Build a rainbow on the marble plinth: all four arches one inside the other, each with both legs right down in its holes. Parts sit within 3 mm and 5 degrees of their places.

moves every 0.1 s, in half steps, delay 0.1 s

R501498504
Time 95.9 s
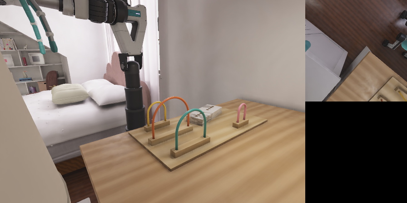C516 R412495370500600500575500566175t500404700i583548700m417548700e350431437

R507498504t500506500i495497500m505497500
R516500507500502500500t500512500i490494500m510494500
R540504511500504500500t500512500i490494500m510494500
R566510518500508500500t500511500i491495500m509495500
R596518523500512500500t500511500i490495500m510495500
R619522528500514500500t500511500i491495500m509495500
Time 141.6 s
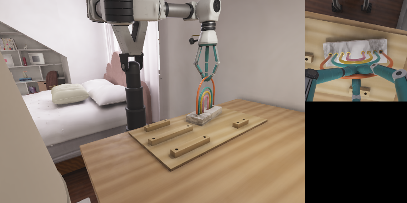C516 R560531436501600500598499521000t500495700i505503699m495503700e474463402

R499500502
R499502502500498502500
R497506503
R499508502
R498510500
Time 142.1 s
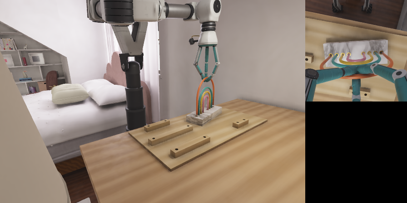C516 R559532436500600500597500522000t500495700i505503699m495503700e474464402

R498512500
R499512502
hold
R501504504
hold
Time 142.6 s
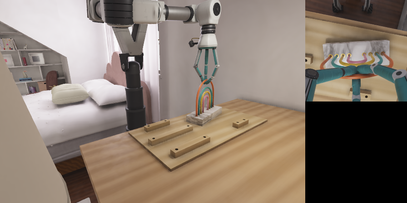C516 R559534435500600500597500522000t500495700i505503699m495504700e474465403

hold
hold
R500502502
R501506504
R501510504
R501512504
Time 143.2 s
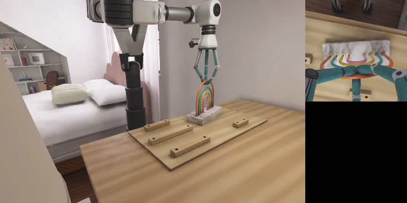C516 R559535435500600500597500522000t500495700i505503699m495504700e474466403

R503510503
R502508501i495496498
Rt500501499i498498499m502498499
Rt500493499i505502499m496502499
Rt500489500i509505500m491505500
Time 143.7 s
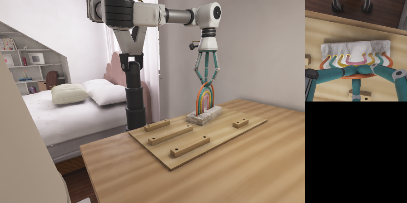C516 R560537435500600500597500522000t500495700i505503700m495503700e474467403

Rt500490500
Rm494503500
Rm498501500
hold
hold
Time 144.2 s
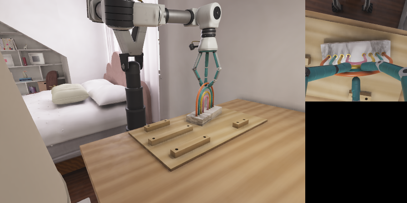C516 R560537435500600500597500522021t500483699i514508700m485508699e474467403

hold
hold
hold
hold
hold
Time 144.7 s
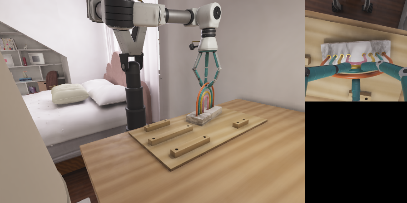C516 R560537435500600500597500522021t500483699i514508700m485508699e474467403

hold
hold
hold
hold
hold
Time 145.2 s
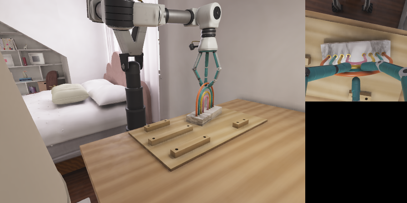C516 R560537435500600500597500522021t500483699i514508700m485508699e474467403

hold
hold
hold
R499494504
R499492506
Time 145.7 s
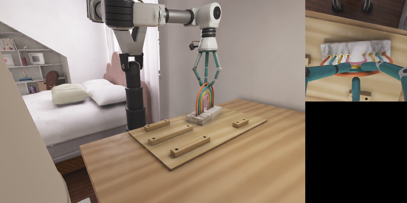C516 R560537435500600500597500522021t500483699i514508700m485508699e474467403

R499486504
R499480504
R499472504
R499464504t500497500i503502500m498501500e499476494
R499448504t500491500i508504500m493504500
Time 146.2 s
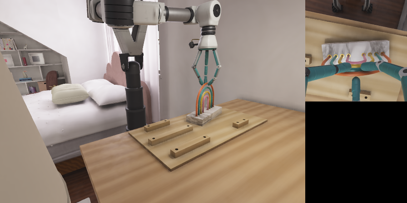C516 R559535436500600500597500522021t500483699i514508700m485508699e474465403

R500432502t500486500i512507500m488507500
R500418502t500484500i514508500m486508500
R499412504m490506500
R501420504
R501438504
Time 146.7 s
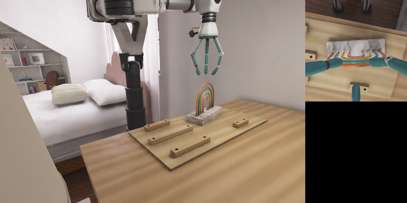C516 R559520436500600500597500522059t500464699i531518700m469518700e475456401

R501460504
hold
hold
hold
hold
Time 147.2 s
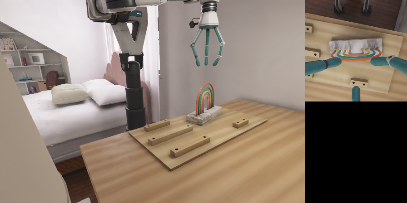C516 R559513436500600500597500522060t500464699i531518700m469518700e475454401

hold
hold
hold
hold
hold
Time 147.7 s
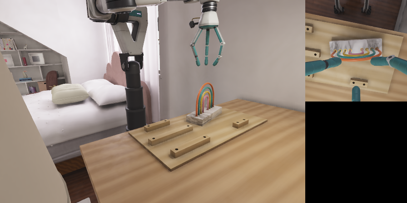C516 R559513436500600500597500522060t500464699i531518700m469518700e475454401

hold
hold
hold
hold
hold
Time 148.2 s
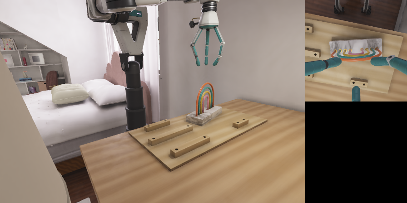C516 R559513436500600500597500522060t500464699i531518700m469518700e475454401

done
